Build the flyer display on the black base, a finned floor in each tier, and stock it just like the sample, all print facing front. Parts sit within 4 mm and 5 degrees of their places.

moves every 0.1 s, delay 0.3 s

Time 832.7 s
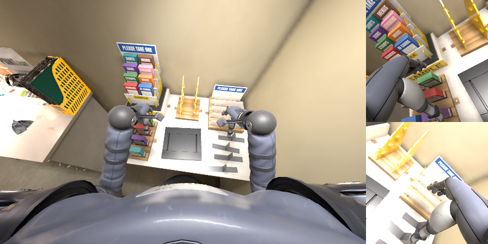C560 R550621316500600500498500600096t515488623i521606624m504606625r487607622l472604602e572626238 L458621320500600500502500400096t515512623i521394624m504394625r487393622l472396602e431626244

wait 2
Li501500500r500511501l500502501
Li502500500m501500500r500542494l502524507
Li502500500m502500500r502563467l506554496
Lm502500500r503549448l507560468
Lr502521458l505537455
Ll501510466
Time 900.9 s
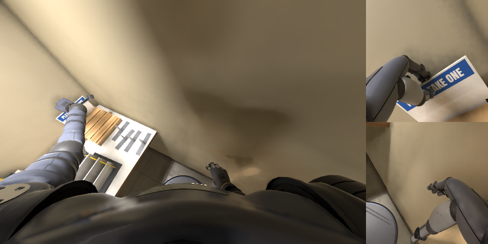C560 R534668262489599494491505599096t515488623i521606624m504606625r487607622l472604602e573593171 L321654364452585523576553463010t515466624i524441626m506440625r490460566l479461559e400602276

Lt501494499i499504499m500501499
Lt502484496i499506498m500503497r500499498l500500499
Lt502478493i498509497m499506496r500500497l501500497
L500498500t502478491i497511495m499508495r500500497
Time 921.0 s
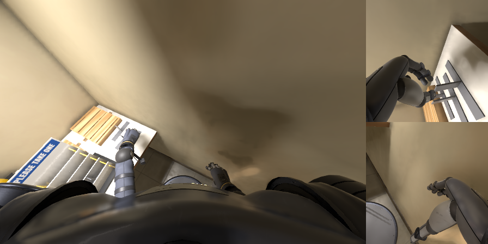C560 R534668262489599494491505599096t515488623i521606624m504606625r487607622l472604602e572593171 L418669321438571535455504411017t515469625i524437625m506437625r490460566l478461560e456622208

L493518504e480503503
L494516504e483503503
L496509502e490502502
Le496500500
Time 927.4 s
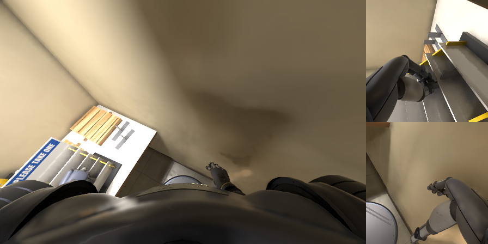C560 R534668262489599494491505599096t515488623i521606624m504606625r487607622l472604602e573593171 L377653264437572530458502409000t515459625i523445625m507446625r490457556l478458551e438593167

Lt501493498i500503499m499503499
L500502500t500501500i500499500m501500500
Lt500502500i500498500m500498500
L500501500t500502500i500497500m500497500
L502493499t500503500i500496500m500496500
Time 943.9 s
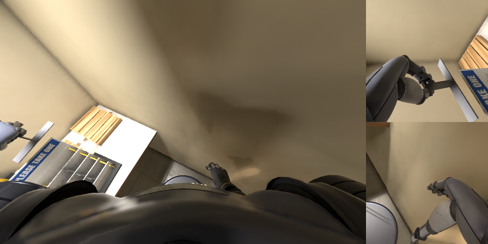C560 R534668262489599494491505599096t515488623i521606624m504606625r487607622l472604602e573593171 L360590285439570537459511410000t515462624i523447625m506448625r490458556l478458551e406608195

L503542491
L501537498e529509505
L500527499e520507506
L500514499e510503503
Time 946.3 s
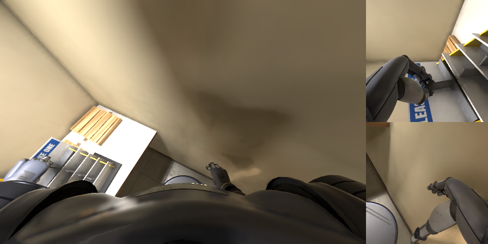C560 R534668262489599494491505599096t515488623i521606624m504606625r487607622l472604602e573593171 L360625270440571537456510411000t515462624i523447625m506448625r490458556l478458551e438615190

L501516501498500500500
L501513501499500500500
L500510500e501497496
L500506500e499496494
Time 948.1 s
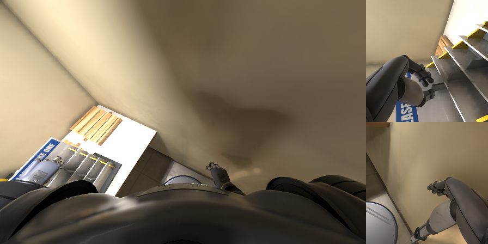C560 R534668262489599494491505599096t515488623i521606624m504606625r487607622l472604602e573593171 L363630270438572533456504410012t515468624i523441625m506440625r490458558l478459553e441614189

Lr500500502l500500502
Lr500500502
Lr500500502l500500502 B497500506
B493500517
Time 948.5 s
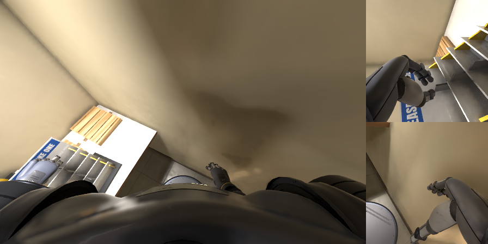C560 R534668262489599494491505599096t515488623i521606624m504606625r487607622l472604602e573593171 L364628269439572533456504410014t515468624i524439625m507438625r490459564l478460556e441613188

B488500530
L499499497l501500501 B483499542
B478499553
L500500497 B475499561
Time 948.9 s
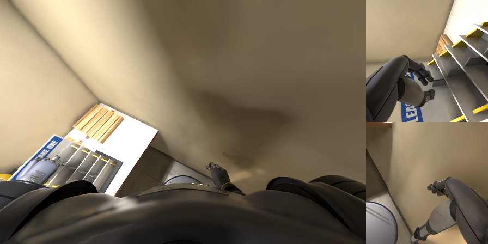C560 R534668262489599494491505599096t515488623i521606624m504606625r487607622l472604602e572593170 L364628269439572533456504410014t515468624i524439625m507438625r490459566l478460559e441613188

R500500499 B472498567
R500500500 B470498574
L500499499 B468498577
B468498578
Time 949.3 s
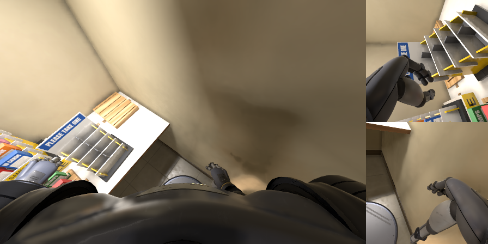C560 R534668262489599494491505599096t515488623i521606624m504606625r487607622l472604602e572593171 L364628269439572533456504410014t515468624i524439625m507438625r490459566l479460559e440613191

B468497578
L501500500 B469498575
B470498569
B473498563
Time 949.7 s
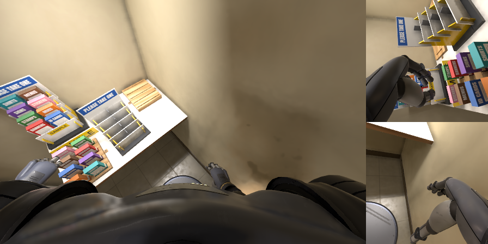C560 R534668262489599494491505599096t515488623i521606624m504606625r487607622l472604602e571593171 L364628269439572533456504410014t515468624i524439625m507438625r490459566l479460559e440613191

B477498557
B481499545
B485499534
L501500503 B490499523
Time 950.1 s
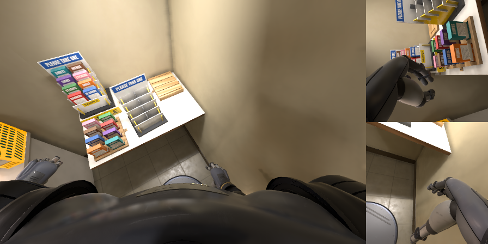C560 R534668262489599494491505599096t515488623i521606624m504606625r487607622l472604602e573593172 L364628269439572533456504410014t515468624i524439625m507438625r490459566l479460559e441613188

B495499512
hold
hold
L500500502
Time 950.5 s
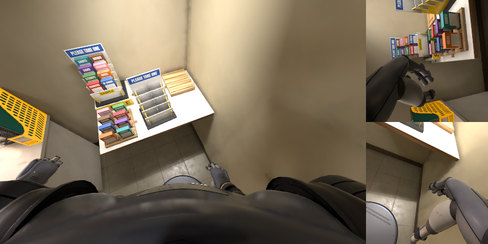C560 R534668262489599494491505599096t515488623i521606624m504606625r487607622l472604602e572593172 L364628269439572533456504410014t515468624i524439625m507438625r490459566l479460559e441613189

hold
hold
L500500499
R501500500
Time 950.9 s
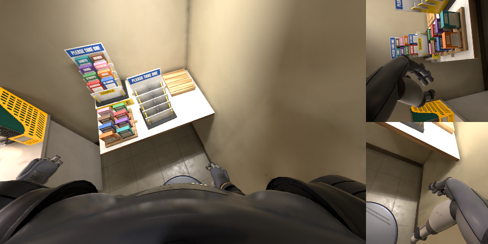C560 R534668262489599494491505599096t515488623i521606624m504606625r487607622l472604602e572593171 L364628269439572533456504410014t515468624i524439625m507438625r490459566l479460559e441613187

hold
R500500500
R500500500 B500500500
R500501500
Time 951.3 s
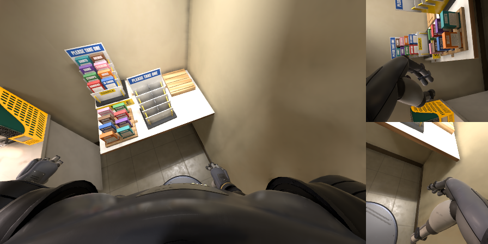C560 R534668262489599494491505599096t515488623i521606624m504606625r487607622l472604602e573593171 L364628269439572533456504410014t515468624i524439625m507438625r490459566l479460559e441613188

R500503500e500503500 L500499500e498503499
R500506500e500506500 Le497505499
R500508500e500509500 Le496508498
R500510500e500511500 Le494510498
R500513500e500513500 Le493512498
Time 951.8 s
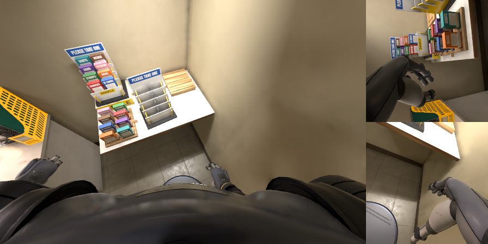C560 R534668262489599494491505599096t515488623i521606624m504606625r487607622l472604602e573592171 L364627269439572533456504410014t515468624i524439625m507438625r490459566l479460559e441612188

R500515500e500515500 L500499500e492513498
R500517500e500517500 Le490515497
R500519500e500519500 Le489516497
R500520500e500520500 Le488516497
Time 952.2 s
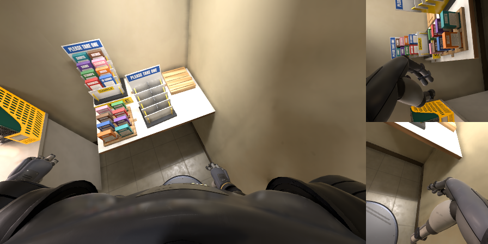C560 R534668262489599494491505599096t515488623i521606624m504606625r487607622l472604602e573592171 L364622269439572533456504410014t515468624i524439625m507438625r490459566l479460559e438611187

R500521500e500520500 Le487516497
R500521500e500521500 Le486516497
R500521500e500521500 Le486516497
R500521500e500521500 Le485516498
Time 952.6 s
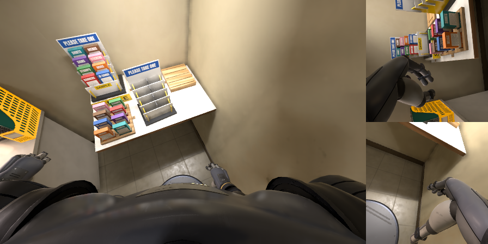C560 R534668262489599494491505599096t515488623i521606624m504606625r487607622l472604602e573592171 L364614269439572533456504410014t515468624i524439625m507438625r490459566l479460559e434610186

R500521500e500521500 Le485516498
R500520500e500521500 Le484515498
R500519500e500520500 Le484515498
R500517500e500519499 L500500500e485514499
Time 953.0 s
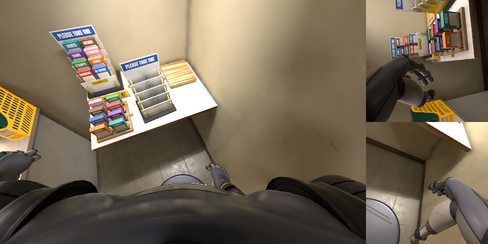C560 R534669262489599494491505599096t515488623i521606624m504606625r487607622l472604602e573592172 L364605270439572533456504410014t515468624i524439625m507438625r490459566l479460559e428608184

R500515500e500516499 Le487512499
R501513500e500513500 Le489509499
R501511500e500511500 Le491507499
R500509500e500509500 L500501500
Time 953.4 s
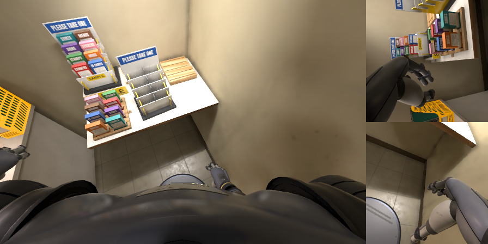C560 R534668262489599494491505599096t515488623i521606624m504606625r487607622l472604602e573592171 L364596269439572533456504410014t515468624i524439625m507438625r490459566l479460559e421605184

R500506500e500506500
R500503500
hold
hold
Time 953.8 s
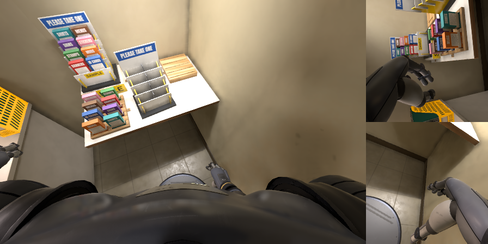C560 R534668262489599494491505599096t515488623i521606624m504606625r487607622l472604602e573593171 L364592269439572533456504410014t515468624i524439625m507438625r490459566l479460559e417604183

L499501502
L495502511500498498500
L491503522500496496500
L492507535501493493500
L498511545501491490500
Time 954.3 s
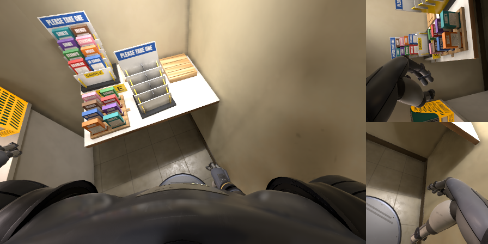C560 R534668262489599494491505599096t515488623i521606624m504606625r487607622l472604602e573593171 L364591270439572533456504410014t515468624i524439625m507438625r490459566l479460559e416604183

L507514550501490489500
L515515550501489488500e480511539
L520515550502488488500e486513543
L521515550502488488500t500502500i500497500m500498500e488512544
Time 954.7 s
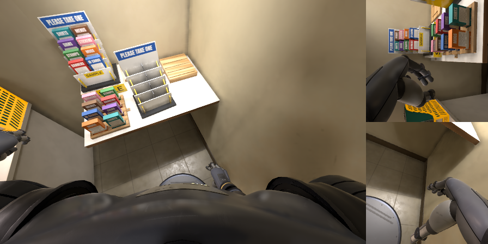C560 R534668262489599494491505599096t515488623i521606624m504606625r487607622l472604602e573593171 L362595283443578528465509407014t515468624i524439625m507438625r490459566l479460559e405605192

L520516549502489488500e491511545
L520516549502489488500t500504500i500496500m500496500e496511547
L520516549501489488500e502511548
L520516548501489488500t500504500i500497500m500496500e507511549
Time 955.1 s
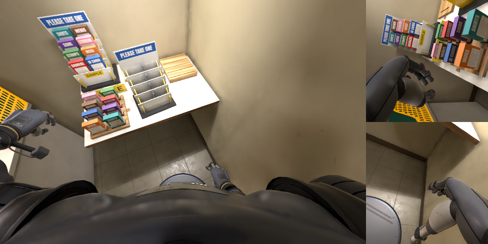C560 R534668262489599494491505599096t515488623i521606624m504606625r487607622l472604602e573593171 L369602305454586520484515402015t515468624i524438625m507438625r490459566l479460559e397609210

L520516548502489487500t500504500i500497500m500497500
L520516548502489487500t500504500i500496500m500497500
L520516548502489488500t500504500i500496500m500497500
L520516548502489489500t501504500i500496500m500496500
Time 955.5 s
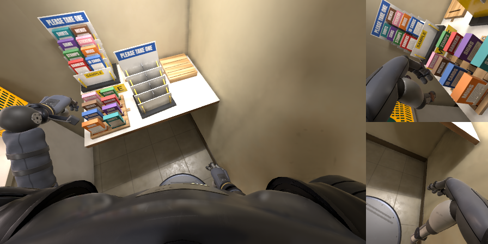C560 R534668262489599494491505599096t515488623i521606624m504606625r487607622l472604602e573593171 L378609326467593515504517402024t515472624i524434625m507434625r490459566l479460559e397614231

L519516546502489489500t501504500i500496500m500496500
L517516542501490489500i500498500
L513514533501493491500i500499500
L509510523501495494500
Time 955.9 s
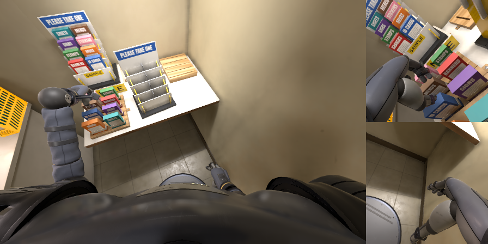C560 R534668262489599494491505599096t515488623i521606624m504606625r487607622l472604602e573593171 L386615344481597513521517404032t514476624i524430625m507430625r490459566l479460559e405617251

L505505511
hold
L500500499501500500500
hold
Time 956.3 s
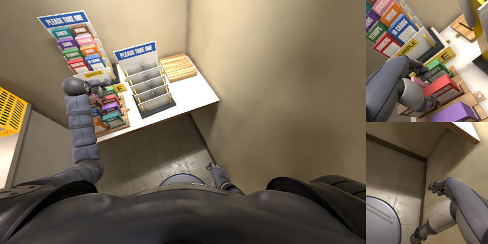C560 R534668262489599494491505599096t515488623i521606624m504606625r487607622l472604602e573593171 L393622361494599512537514408038t515480624i524427625m507427625r490459566l479460559e413616264

L500502500
L500508500
L500516500
L500519500
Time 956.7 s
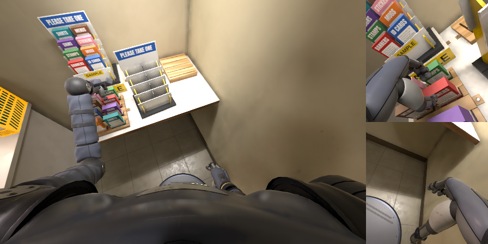C560 R534668262489599494491505599096t515488623i521606624m504606625r487607622l472604602e573593171 L394622362495599513538514408038t515480624i524427625m507427625r490459566l479460559e414617264

L500517500
L499509500
L500503499
hold
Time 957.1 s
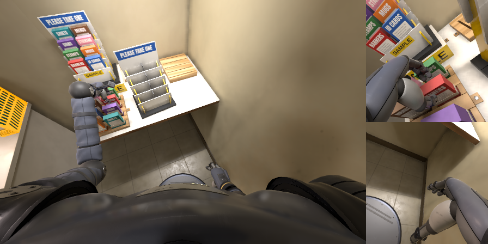C560 R534668262489599494491505599096t515488623i521606624m504606625r487607622l472604602e573593171 L394628362495599513537514408038t515480624i524427625m507427625r490459566l479460559e415618262

L500500500
Lt500496500i500504500m500504500
Lt500495500i500505500m500505500
L500501500i500505500m500505500
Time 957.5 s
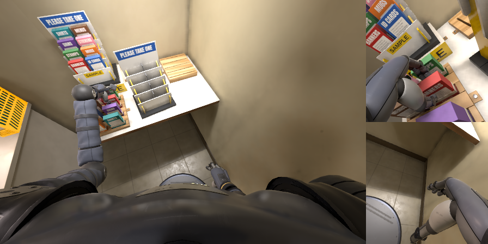C560 R534668262489599494491505599096t515488623i521606624m504606625r487607622l472604602e573593171 L394630362495599513537514408038t515480624i524427625m507427625r490459566l479460559e415618261

Lt500496500i500505500m500505500
L500500500i500505500m500505500
L500499500t500497500i500505500m500505500
Lt499496500i500506500m500506500
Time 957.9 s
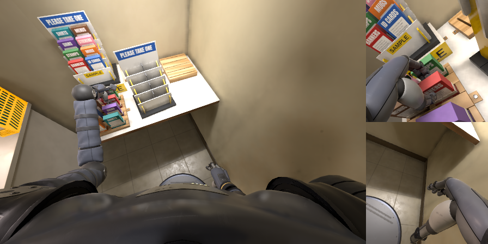C560 R534668262489599494491505599096t515488623i521606624m504606625r487607622l472604602e573593171 L394631362495599513537514408028t515475624i524432625m507432625r490459566l479460559e415618261

Lt500498499i500502499m500501499
L500498500t500491498i499503499m499503498r500500498l500500499
L501490500t501486496i499505498m499505497r500500497l500500497
L503479500500499500500t501485496i499506498
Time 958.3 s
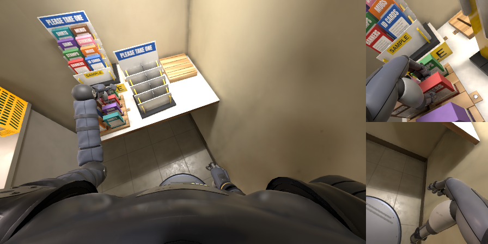C560 R534668262489599494491505599096t515488623i521606624m504606625r487607622l472604602e573593171 L394630362495599513537514408023t515474625i524437626m507437626r490459566l479460559e415618261

L512468499i499507498m500507498r500500497l501500498
L520461500r500500497l501499498
L525457500500499500500l501499498
L526456500i499507498r500500497l500500498
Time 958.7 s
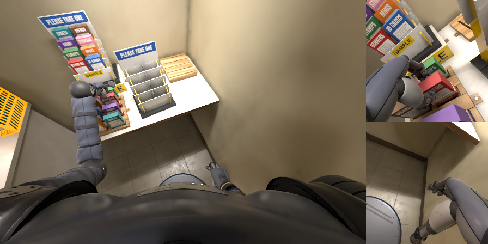C560 R534668262489599494491505599096t515488623i521606624m504606625r487607622l472604602e573593171 L395625362495599513538514409021t515472624i524437625m506437625r490460563l479460557e415618263

L527456500499499500500l500500498
L527456500499499500500
L527455500499499499500r500499498l500499498
L528457500499499499500
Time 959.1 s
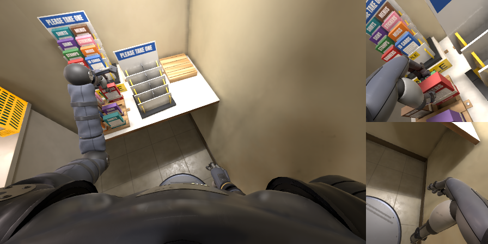C560 R534668262489599494491505599096t515488623i521606624m504606625r487607622l472604602e573593171 L405607362494599513539514409021t515472624i524437625m506437625r490460560l479460554e417614271

L533466500500498500500
L540478500500498500500r500499499l500499499e514487519
L546494500499498500500e509493511
L547507500499498500500e504497505
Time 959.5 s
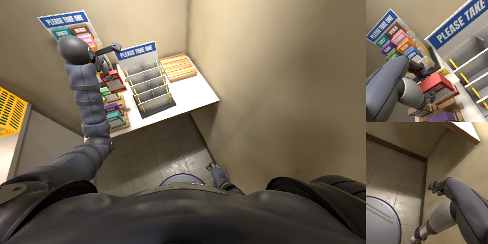C560 R534668262489599494491505599096t515488623i521606624m504606625r487607622l472604602e573593171 L416590362495599512541513410021t515472624i524437625m506437625r490459558l478459552e421607285

L543518500499498499500r499499499e506503499
L536522500e503504496
L528520499500499499500e502505495
L519514499
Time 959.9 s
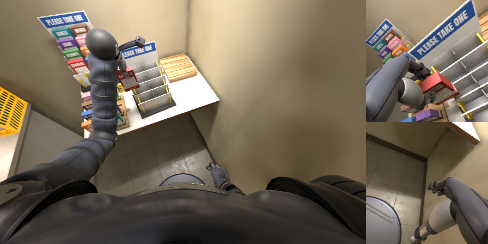C560 R534668262489599494491505599096t515488623i521606624m504606625r487607622l472604602e572593171 L434586362494599511544513411021t515472624i524437625m506437626r490458557l478458551e425604290

L510507500
hold
hold
hold
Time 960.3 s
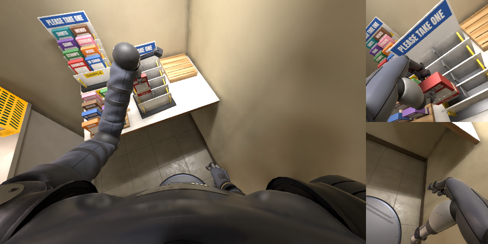C560 R534668262489599494491505599096t515488623i521606624m504606625r487607622l472604602e573593171 L448595362494599511546512412021t515472624i524437625m506437626r490457556l478458551e427606289

hold
L500507500499500500500
L500514501499499501500
L500519501499499501500
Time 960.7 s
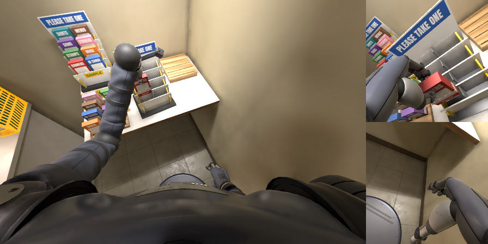C560 R534668262489599494491505599096t515488623i521606624m504606625r487607622l472604602e573593171 L448595362495599511546512412021t515472624i524437625m506437626r490457556l478458551e428606288

L500520501
L500523500
L500524500
L500524499
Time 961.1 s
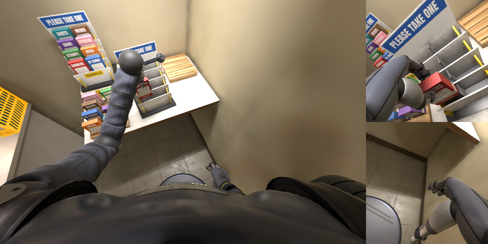C560 R534668262489599494491505599096t515488623i521606624m504606625r487607622l472604602e573593171 L448602362494599509546511412021t515472624i524437625m506437626r490457556l478458551e428608286

L500522499
L500518500
L500512500
L500506500
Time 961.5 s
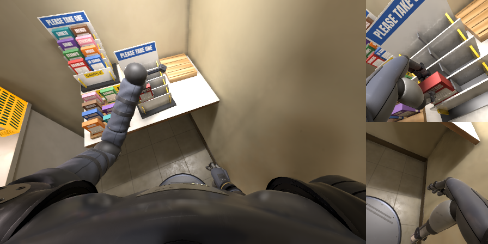C560 R534668262489599494491505599096t515488623i521606624m504606625r487607622l472604602e573593171 L448612362494599509546511412021t515472624i524437625m506437626r490457556l478458551e427612280

hold
hold
L500501500t501493498i499504499m500504498
Lt500501500i500501500m500501500
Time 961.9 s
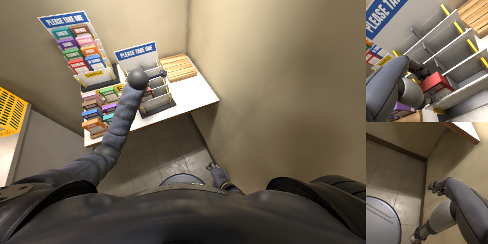C560 R534668262489599494491505599096t515488623i521606624m504606625r487607622l472604602e573593171 L448617363494599509546511412021t515472624i524437625m506437626r490457556l478458551e427614277

Lt500501500i500498500m500498500
L500498500t500502500i500497500m500497500
L500489500t500503500i500496500m500496500
L497478499t500504500i500496500m500496500
L482476493500501500500t500501500i500496500m500495500r500502502l500501501e486494504
L465481487m500497500r500502506l501502505e473497494
L453492483501502500500r500500505l500501503
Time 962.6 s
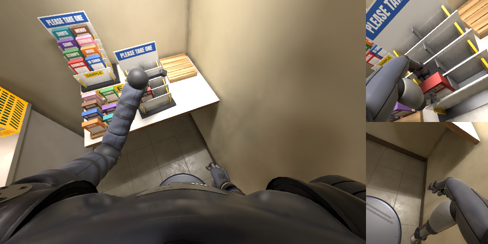C560 R534668262489599494491505599096t515488623i521606624m504606625r487607622l472604602e573593171 L448616363494599509546511412026t515475624i524434625m506434625r490457556l478458551e427613278

L449501482r500500503l501501505
L448508482500502500500r500500502l501501504
L449512482500502500500t500502500i500498500m500499500r500500502
L449515482501502500500r500500502l500500502
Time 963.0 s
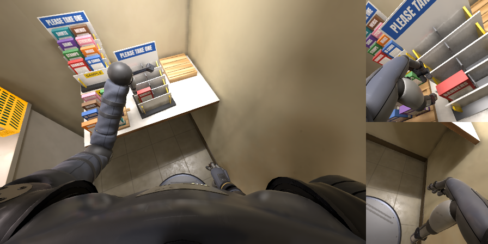C560 R534668262489599494491505599096t515488623i521606624m504606625r487607622l472604602e573593171 L435607358494599510545512411032t515477624i524430625m506430626r490459561l478460555e417612276

L449515482501502500500t500503500i500497500m500497500r500500502l500500501
L449515482r500500502
L449515482500502501500i500499500
L449515482501502501500r500501501
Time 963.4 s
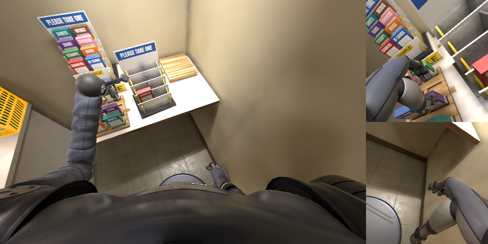C560 R534668262489599494491505599096t515488623i521606624m504606625r487607622l472604602e573593171 L413612350494599511542512410034t515478624i524428625m506429626r490459564l479461559e404613260

L451515482501502500500
L459517485
L470520489t500498501i500502500m500503500
L484523494t500496500m500503499
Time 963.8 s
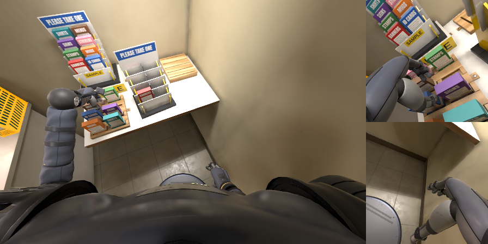C560 R534668262489599494491505599096t515488623i521606624m504606625r487607622l472604602e573593171 L393618343494599512539513409038t515480624i524427625m507426626r490459565l479461559e395612243

L495522499500500501500t500498500i500502500m500502500
L501513501
L501504500
hold
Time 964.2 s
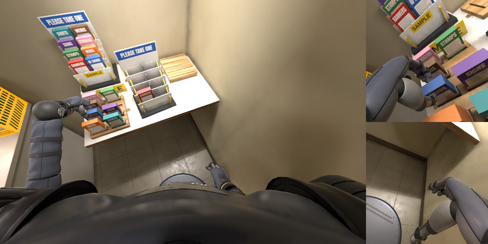C560 R534668262489599494491505599096t515488623i521606624m504606625r487607622l472604602e573593171 L377627337495599513538514409035t515478625i524428625m506429625r490460566l479461559e393611234

hold
L500500500t500497500i500504500m500505500
L500501500t500496500i500505500
Lt500496500i500505500m500506500
L501500500t500496500i500505500m500506500
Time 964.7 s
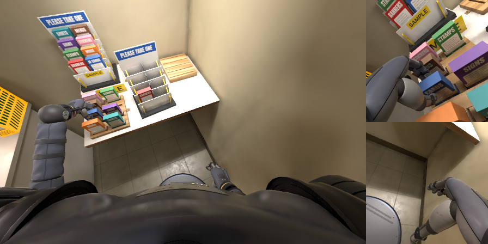C560 R534668262489599494491505599096t515488623i521606624m504606625r487607622l472604602e573593171 L377631337494599513538514409034t515477624i524429625m506429626r490460566l479461559e394611233

L501499500t500496500i500505500m500506500
Lt500501500i500506500m500500499
Lt500496499i500502499m500502498
L500498500t501489498i499503499m500505498r500499498l500500499
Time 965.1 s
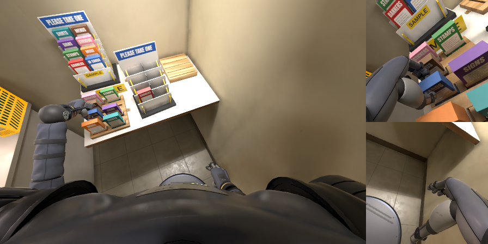C560 R534668262489599494491505599096t515488623i521606624m504606625r487607622l472604602e573593171 L377631337494599513538514409024t515474624i524435626m507435626r490460566l479461559e394611233

L500489500t502483496i499504498m499507498r500500497l501500497
L501476501i499506498m499507498r500500497
L504462502t501484496i499508498m499509497r500500497l501499497
L506452502r500500497
